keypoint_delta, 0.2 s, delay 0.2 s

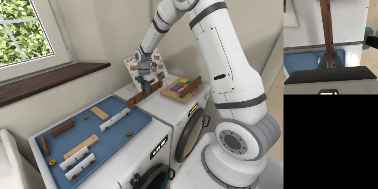R -7 418 676, 0 100 -1, 74 -1 -68, 22. Base. Camera 1424, -4 54 84, 100 7 0

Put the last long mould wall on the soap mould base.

R573491582517500486485500515 B500500500
